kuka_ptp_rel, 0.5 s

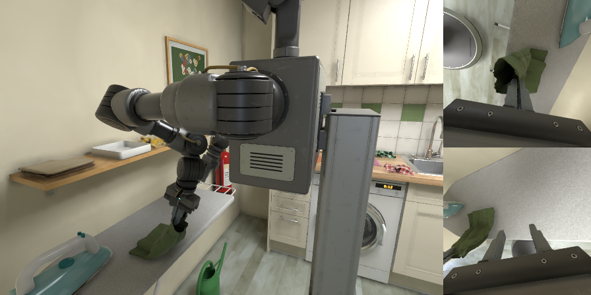R joints 88 54 -119 124 -35 -25 -38, 461 -247 1052, 33 34 -88, 11 -94 -32, 51. L joints 90 -7 -125 122 -73 -34 129, 388 53 1022, 34 0 -94, 94 -1 34, 4. Torso joints 944. Base. Camera -75 643 1451, 42 -88 -23, -90 -43 -1

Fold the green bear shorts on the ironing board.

L: PTP_REL {A1 4.95, A2 4.55, A3 5.28, A4 -3.41, A5 1.47, A6 9.15, A7 -5.07}
L: GRIP(0.0)
